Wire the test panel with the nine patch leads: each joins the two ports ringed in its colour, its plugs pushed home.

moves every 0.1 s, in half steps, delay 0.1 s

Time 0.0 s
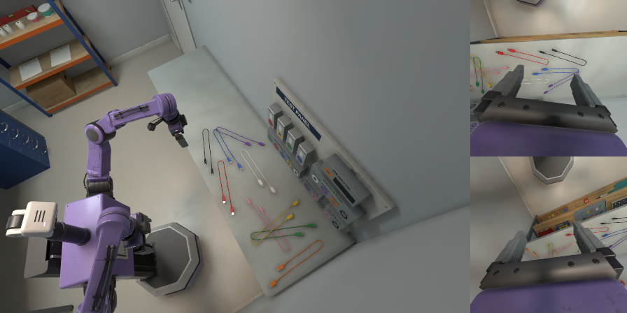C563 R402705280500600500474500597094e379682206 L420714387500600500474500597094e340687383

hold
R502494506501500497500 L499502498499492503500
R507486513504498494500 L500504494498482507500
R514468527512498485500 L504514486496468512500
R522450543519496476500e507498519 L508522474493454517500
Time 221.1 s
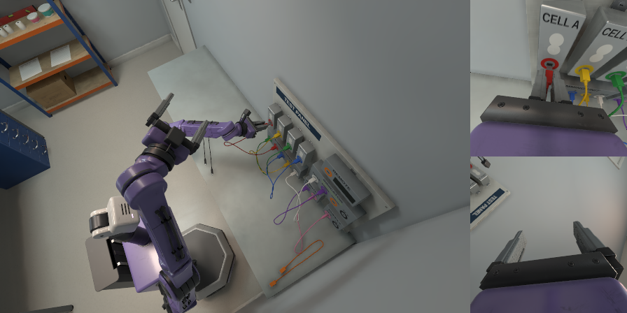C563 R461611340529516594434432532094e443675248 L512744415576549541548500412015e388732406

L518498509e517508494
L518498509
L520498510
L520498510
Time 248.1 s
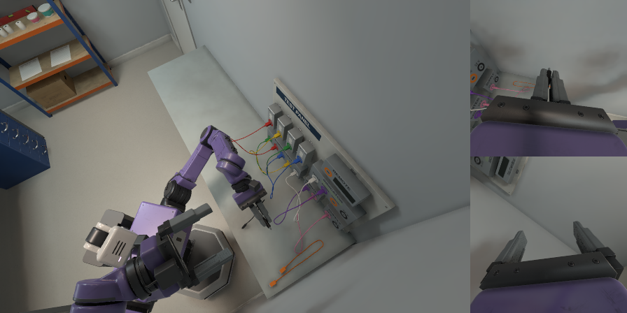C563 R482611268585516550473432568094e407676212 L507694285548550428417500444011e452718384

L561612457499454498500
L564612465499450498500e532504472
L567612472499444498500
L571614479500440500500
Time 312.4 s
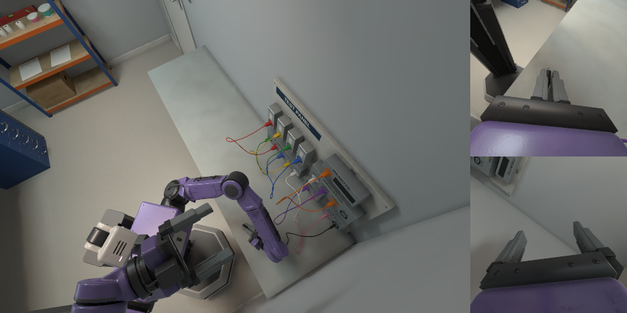C563 R483611268585516550473432568094e407676213 L481792302438553558569501573011e476715327

L564390465472566480500
L568402464466568480500
L570410463462566483500
L572414462462568488500
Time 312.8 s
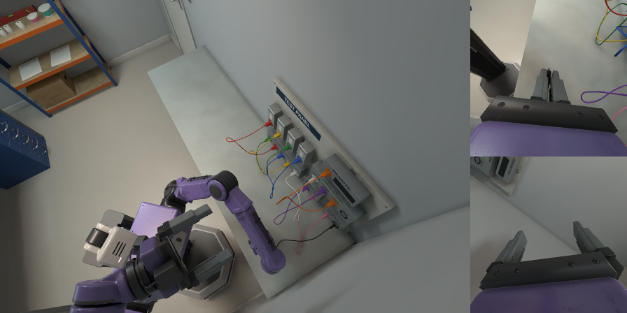C563 R482611267585516550473432568094e407676213 L491773296468568567591501542011e467699323

L575416461468570492500
L577416460475574496500
L582416463493576498500
L584418466508576497500
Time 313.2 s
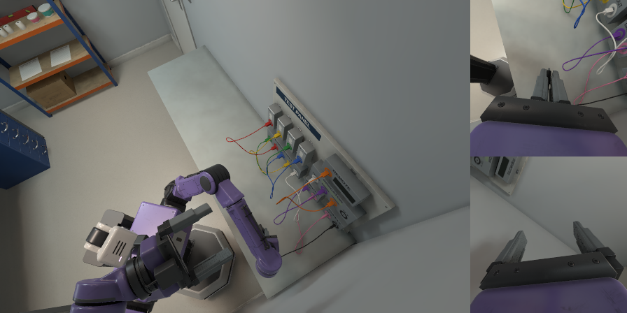C563 R482611268585516550473432568094e407676213 L504758290499581558600501502011e461692326

L586422472523574492500
L584428475531570487500
L586436480538568480500
L589442482538566476500
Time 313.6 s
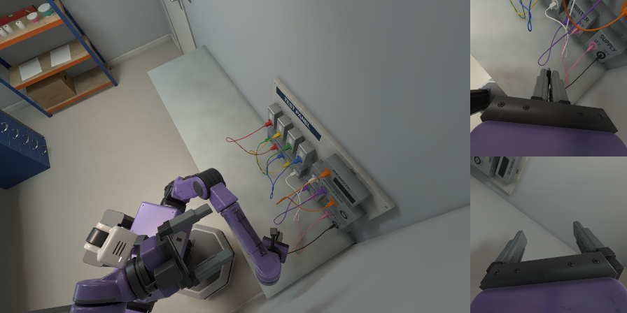C563 R482611268585516550473432568094e407676213 L519744285527576559591500459011e456689320

L597450487535568473500
L606462493529568473500
L620486509518564479500
L631510528510554486500
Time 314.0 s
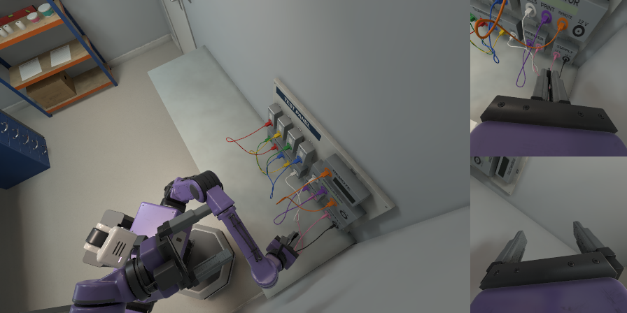C563 R482611268585516550473432568094e407676213 L535735282560557556568501427011e455688319

L634532549504536492500
L627542559
L611542557
L592534550
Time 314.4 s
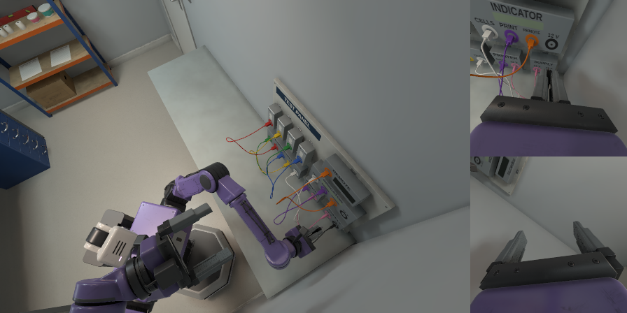C563 R482611268585516550473432568094e407676213 L557738288575551542548501412011e462694328

L569528539
L549520532
L528514520
hold
